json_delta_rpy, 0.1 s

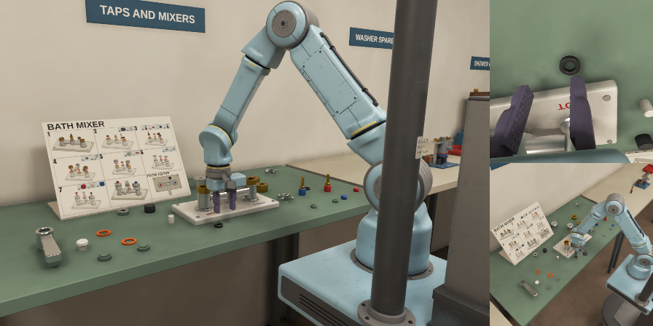R 465 187 57, 0 0 -100, 0 100 0, 39. Base. Camera -388 697 397, 80 -56 -21, -57 -82 1

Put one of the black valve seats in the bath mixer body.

{"arm": {"position": {"x": 0.2, "y": 1.2, "z": 0.2}}}
